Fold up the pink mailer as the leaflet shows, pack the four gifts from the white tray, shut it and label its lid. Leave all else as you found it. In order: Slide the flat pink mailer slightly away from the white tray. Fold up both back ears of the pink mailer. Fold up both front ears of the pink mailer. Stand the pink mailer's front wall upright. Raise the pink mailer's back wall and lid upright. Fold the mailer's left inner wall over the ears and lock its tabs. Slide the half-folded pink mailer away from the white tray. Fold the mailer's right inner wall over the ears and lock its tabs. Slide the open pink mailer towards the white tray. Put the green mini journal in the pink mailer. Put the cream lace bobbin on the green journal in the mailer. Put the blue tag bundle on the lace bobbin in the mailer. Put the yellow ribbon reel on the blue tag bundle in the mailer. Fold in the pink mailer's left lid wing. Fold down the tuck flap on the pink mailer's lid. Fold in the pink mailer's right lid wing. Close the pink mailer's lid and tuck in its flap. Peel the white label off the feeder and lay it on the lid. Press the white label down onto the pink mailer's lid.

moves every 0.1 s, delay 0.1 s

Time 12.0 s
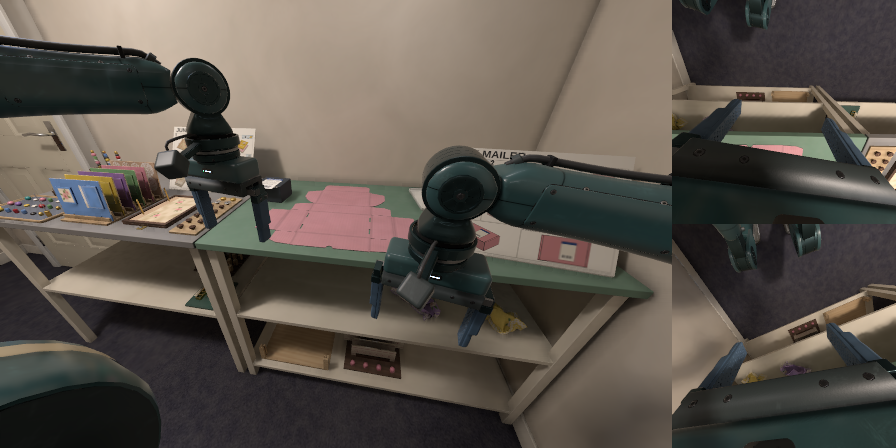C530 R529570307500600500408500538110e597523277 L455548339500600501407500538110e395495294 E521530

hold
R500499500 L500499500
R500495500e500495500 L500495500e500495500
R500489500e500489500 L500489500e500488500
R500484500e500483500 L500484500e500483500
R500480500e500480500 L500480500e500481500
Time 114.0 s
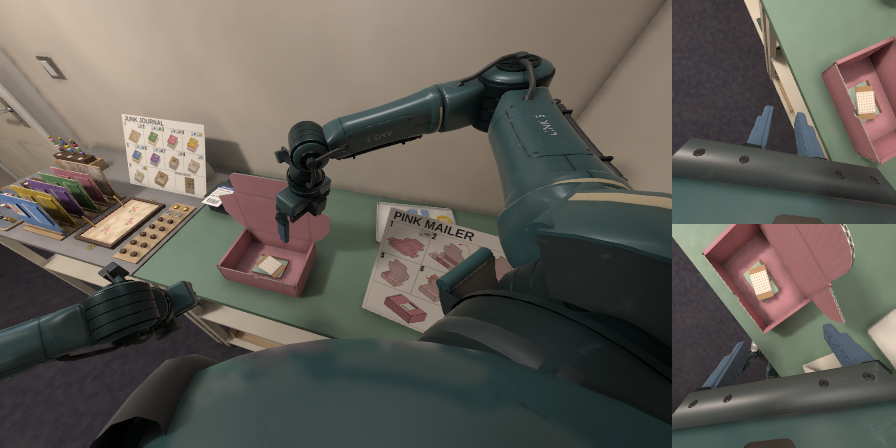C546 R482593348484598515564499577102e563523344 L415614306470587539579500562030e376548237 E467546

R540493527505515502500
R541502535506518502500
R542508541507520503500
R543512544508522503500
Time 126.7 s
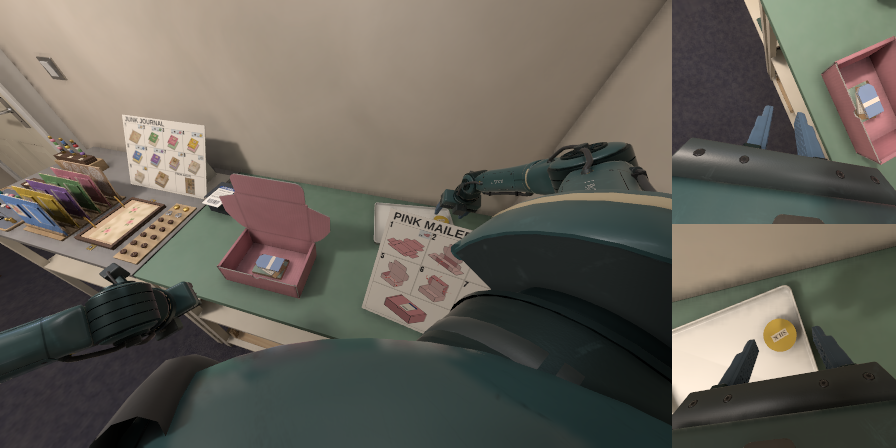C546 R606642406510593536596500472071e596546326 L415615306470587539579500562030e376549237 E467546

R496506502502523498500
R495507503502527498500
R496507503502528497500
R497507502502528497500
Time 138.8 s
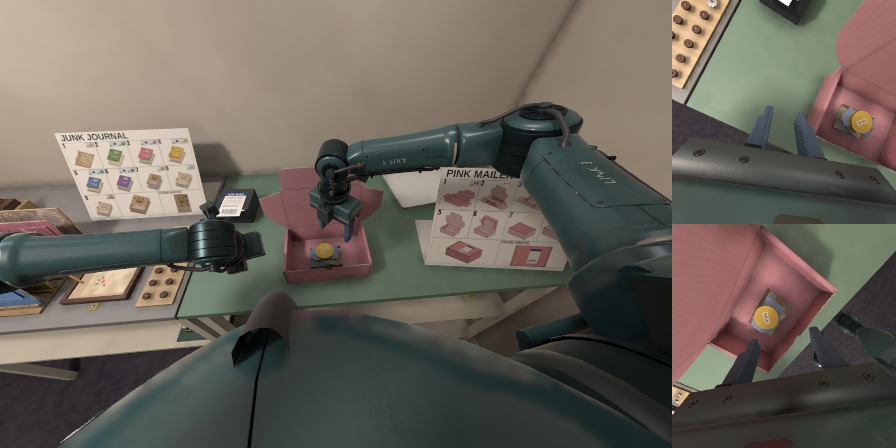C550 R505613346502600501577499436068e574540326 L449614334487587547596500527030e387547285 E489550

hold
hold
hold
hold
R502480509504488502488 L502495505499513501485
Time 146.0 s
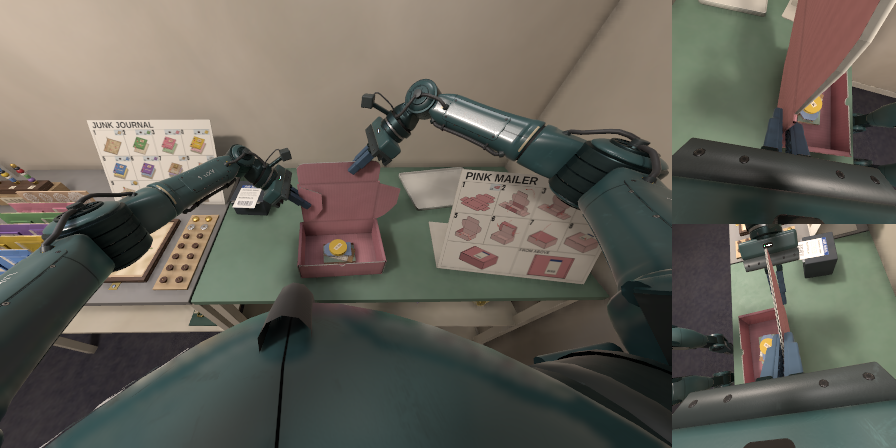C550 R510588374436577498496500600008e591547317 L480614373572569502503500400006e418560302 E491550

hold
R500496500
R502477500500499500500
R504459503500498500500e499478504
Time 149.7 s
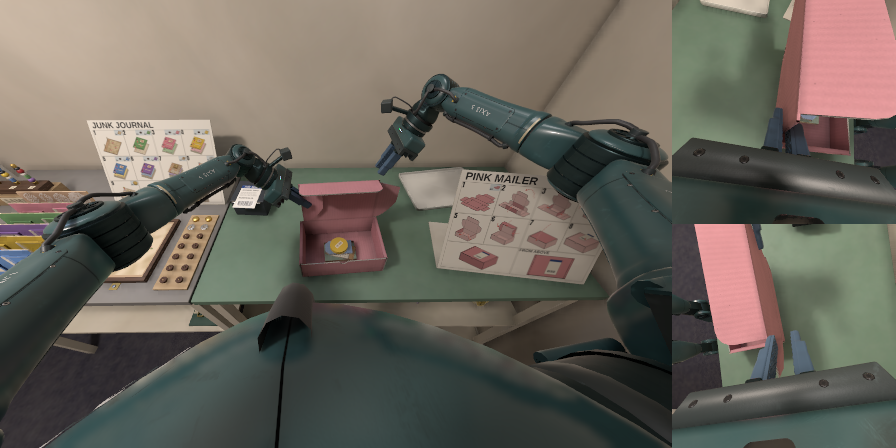C550 R534595385456590496493500600020e589544319 L481614373572569502503500400006e418560302 E491550

R521532506501500493500
R511542499
R504545493501501500527e505516495
R501529485501500504500
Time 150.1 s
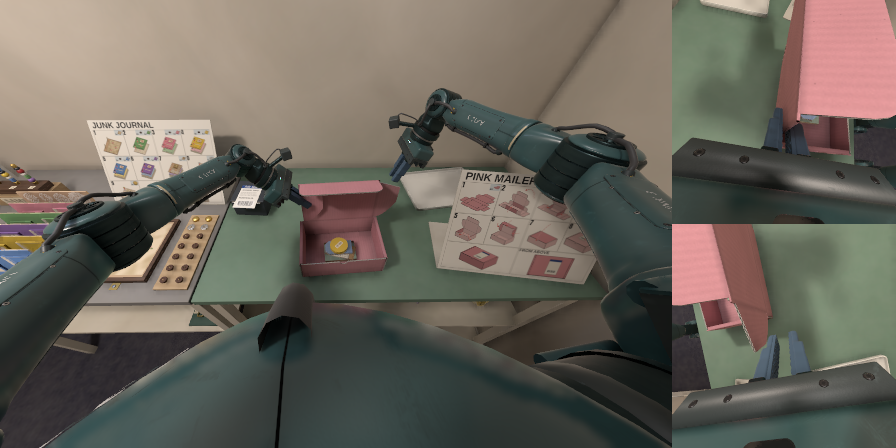C550 R544609388466594497492500600015e586547319 L481614373572569502503500400006e418560302 E491550

R500509480501500507535
R494500479500500509500
R487500480499500511500
R479501484499500513500
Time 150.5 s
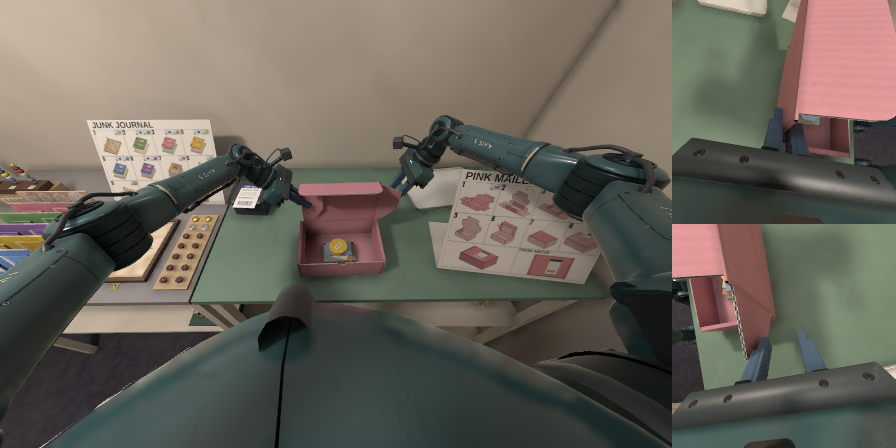C550 R544616381457590498493498600041e595551314 L481614373572569501502500400006e418560302 E491550

R475502488499500515500
R472501493498499516500
R472500497498500515485
R473499497498500513500
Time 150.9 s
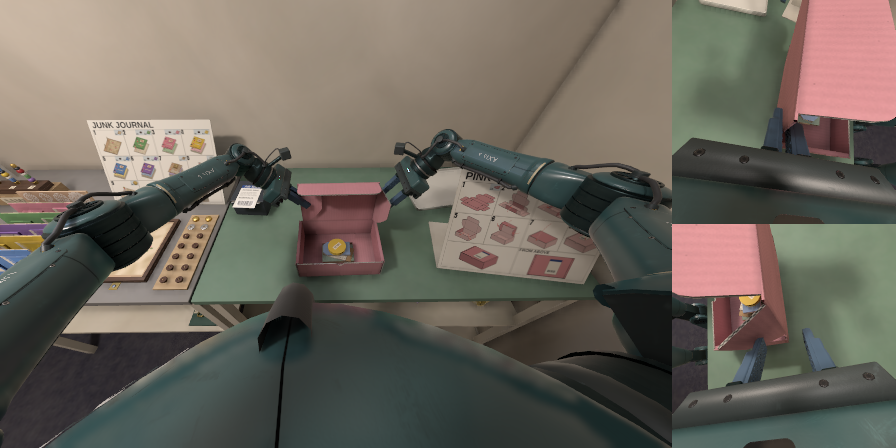C550 R533617375437578496492499600050e596558311 L480614373572569502503500400006e418560302 E491550

R476497496498500511473
R483497501
R489498506500500502471
R493499509500500501500
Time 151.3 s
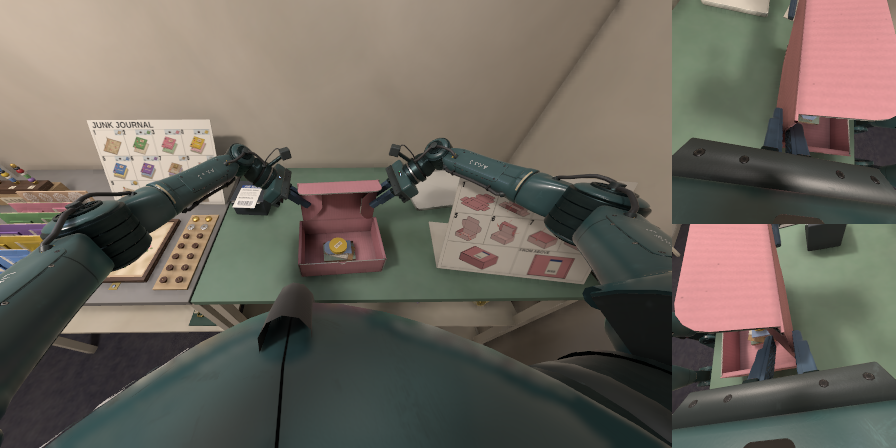C550 R525616374429570495492500600021e594560311 L480614374572569503504500400006e418560302 E491550

R496499508
R498499506
hold
hold
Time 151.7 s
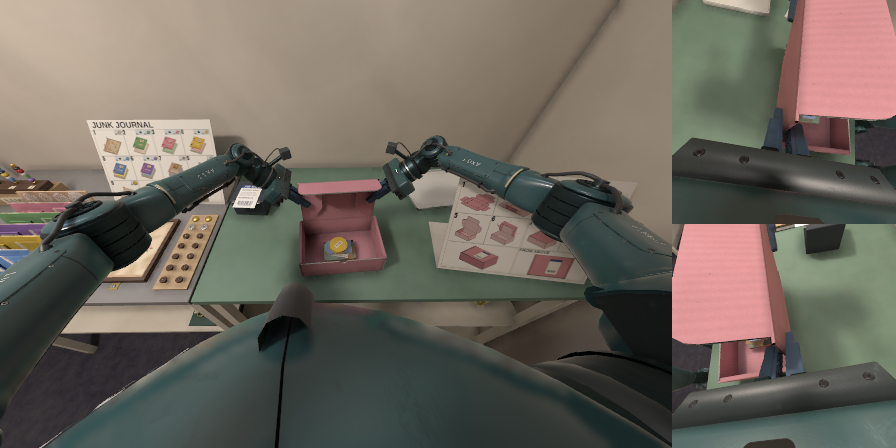C550 R524616377428570493491501600006e591561313 L480614374572570503504501400006e418560302 E491550

hold
hold
Re499507498
Re497513496
Re497515495
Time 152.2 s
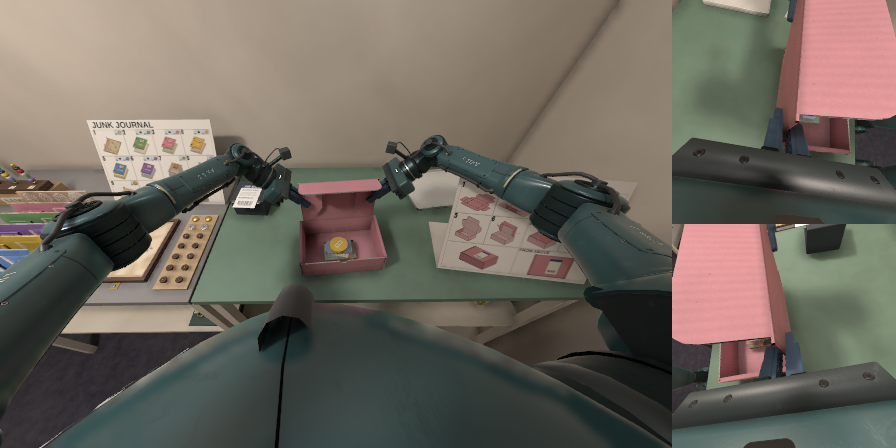C550 R524616377429570493491500600006e590562313 L480614374572569503504501400006e418560302 E491550

Re496515495
Re495515495
Re495512496
hold
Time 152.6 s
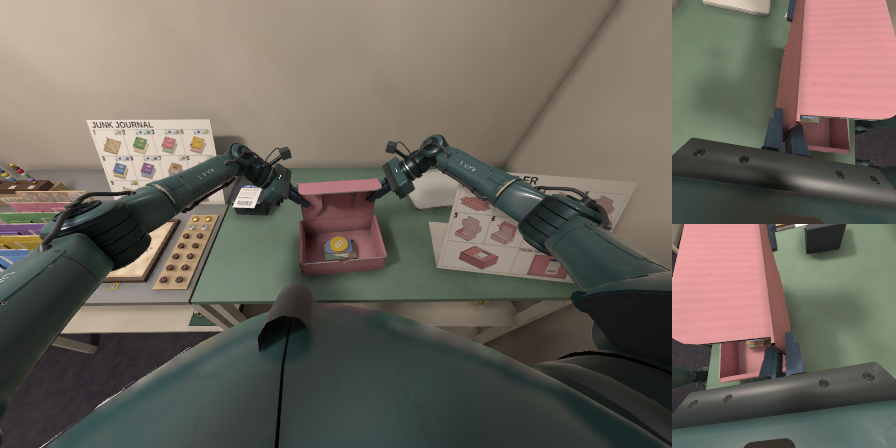C550 R524616377429570493491500600006e588568311 L480614374572570503504501400006e418560302 E491550

hold
R497499501501502501514 L504501498499498500514
R496499499501503501529 L505501497499495500529
R499500495 L502500495
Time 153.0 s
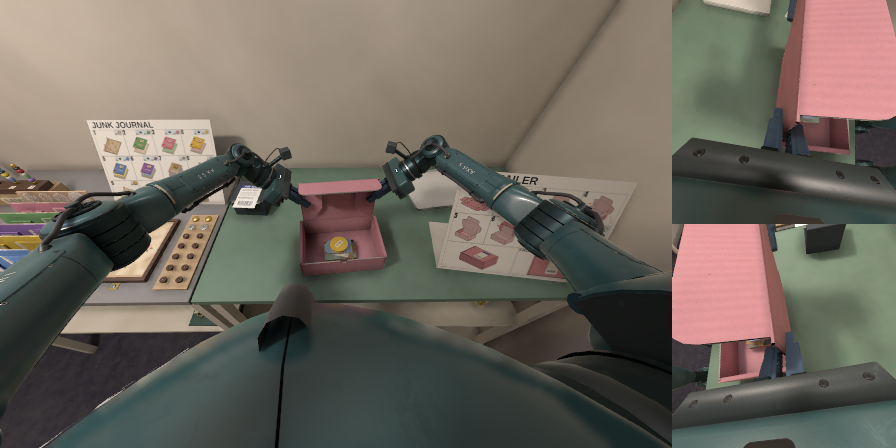C550 R524616377428570494491500600011e588569310 L480614374572570504505500400010e417560302 E491550

R503499493501501500523 L497499493501499500523
R508493495503501495500 L494493493503500505500
R511487496507501491500 L490488494506499511500
R510493489514501494500 L492493488512499509500
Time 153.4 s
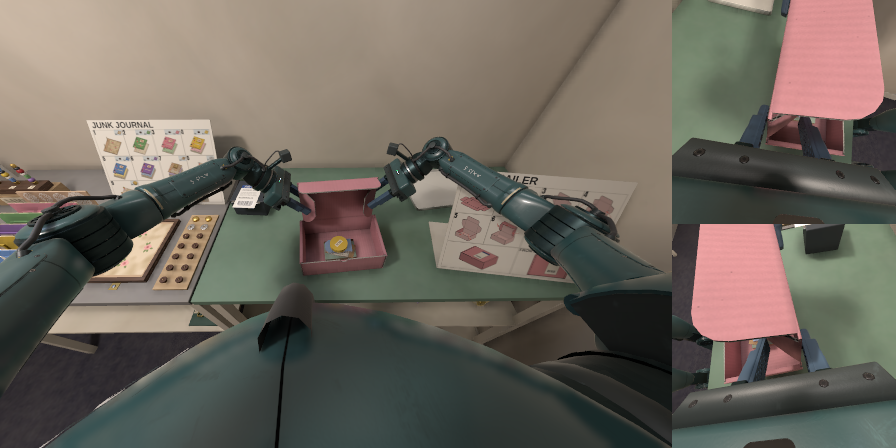C550 R526614374432573498493496600043e595568307 L479612371567573508508504400042e408556299 E491550

R507504481519501499500 L496504480518500504500
R505511478521500501500 L499511477521500502500e466497479
R503513480522500502500 L500513478521500502500e473497481
R502514483520500502500 L501514482520501502500
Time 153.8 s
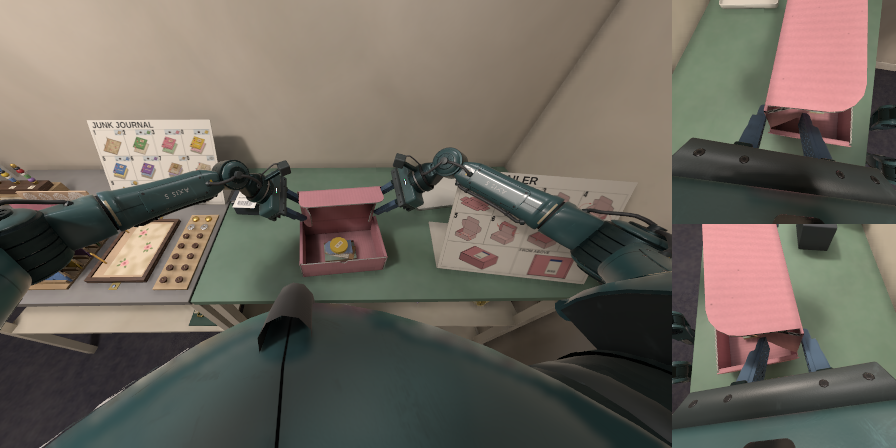C550 R528615368434573517494472596043e606568297 L477613364562574527509528404043e397555293 E491550

R501514485518500502500 L502514485518501501500
R500516487518500502500 L503516486518501501500e491521483
R500517489518501502500 L504517487518501501500e494540474
R504513490515502499527 L503515490515500501500e497541473
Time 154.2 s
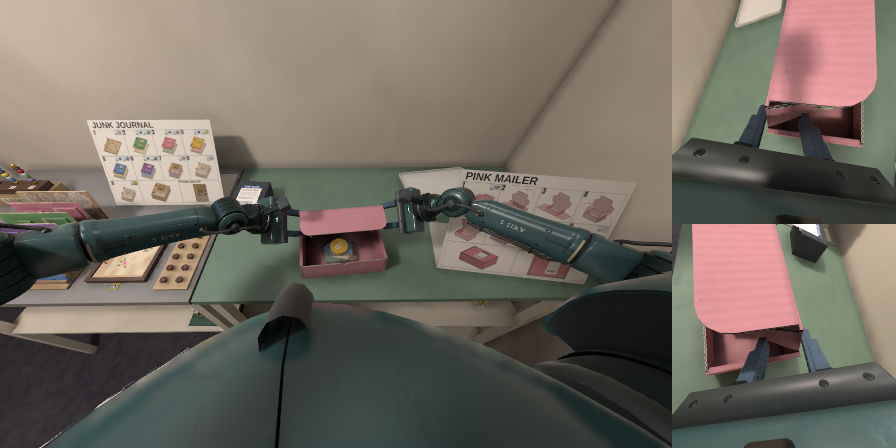C550 R529622360432562540495442581043e614570283 L478620356561562549507558419043e389564283 E491550

R510502489507505494500 L500509495508499501500
R516494489501509490500e508500483
R519490490499511488538e506502483 L499502501500500501500
R517489493492509488500e504496496
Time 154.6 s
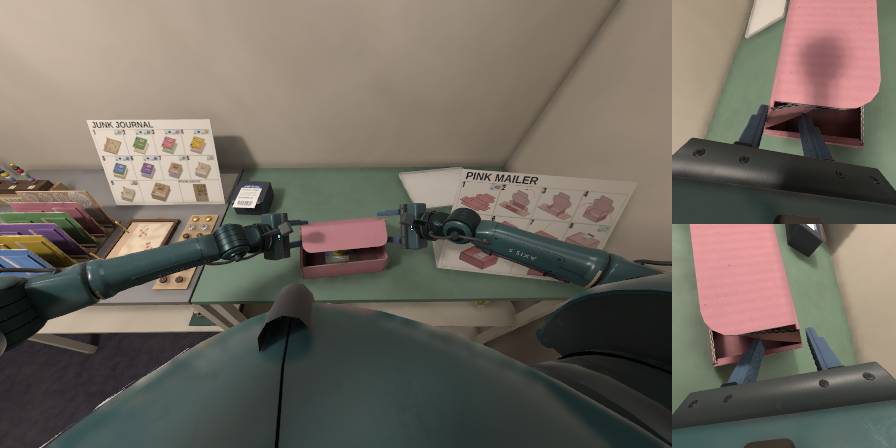C550 R533623355441563550495435575063e617570277 L478622354560556556507567426043e389570278 E491550

R513487495484506490500
R507487497477503493500
R502487498472501496500
R499485499470499498500
